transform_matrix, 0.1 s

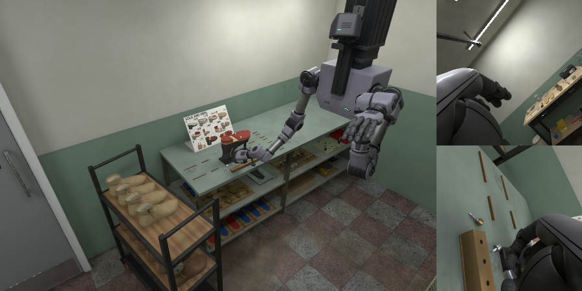R 327 -521 60, -21 -43 -88, 70 -70 18, 3, tips 15 32 108, 22 57 110, 5 45 64, -12 42 57, -28 40 52. L 513 339 734, 63 20 -75, -77 -1 -64, 96, tips 15 12 123, 26 -105 124, 5 -106 125, -16 -106 122, -40 -102 103. Base. Camera 1322 727 1232, -46 -71 -54, -82 56 -3
right matrix: 0.688 0.696 -0.206 0.327 0.575 -0.695 -0.431 -0.521 -0.443 0.178 -0.878 0.060; gripper: 0.003; thumb: 0.015 0.032 0.108; index: 0.022 0.057 0.110; middle: 0.005 0.045 0.064; ring: -0.012 0.042 0.057; little: -0.028 0.040 0.052
left matrix: 0.140 -0.767 0.626 0.513 -0.979 -0.012 0.205 0.339 -0.150 -0.642 -0.752 0.734; gripper: 0.096; thumb: 0.015 0.012 0.123; index: 0.026 -0.105 0.124; middle: 0.005 -0.106 0.125; ring: -0.016 -0.106 0.122; little: -0.040 -0.102 0.103
base: 0.000 0.000 0.000

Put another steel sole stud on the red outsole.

right matrix: 0.775 0.578 -0.256 0.327 0.460 -0.793 -0.399 -0.526 -0.434 0.192 -0.880 0.069; gripper: 0.000; thumb: 0.016 0.036 0.107; index: 0.021 0.053 0.107; ring: -0.012 0.042 0.058; little: -0.027 0.039 0.052
left matrix: 0.140 -0.767 0.626 0.514 -0.979 -0.012 0.204 0.339 -0.150 -0.641 -0.752 0.733
